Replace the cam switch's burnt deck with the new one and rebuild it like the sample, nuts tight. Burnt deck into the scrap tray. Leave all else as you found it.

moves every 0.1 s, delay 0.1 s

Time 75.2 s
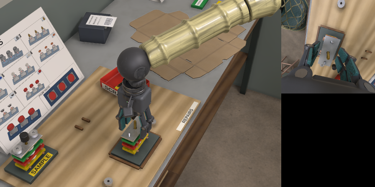C543 R493718452500600500413500550058e603636494

R485494473e480494488
R479499463e470495483
R476502457500499500500e464495479
R475504455e463497478
R476514457e463502479
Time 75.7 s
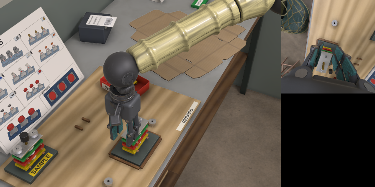C543 R484714436500600500413500550038e591632486

R479525462e465507482
R486535473e471512488
R492539484e478515495
R496533493e487514500
R499521498
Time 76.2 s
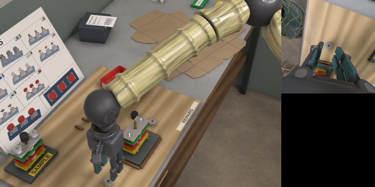C543 R474729419500600500413500549038e573636478

R501510499
hold
hold
hold
R499504500
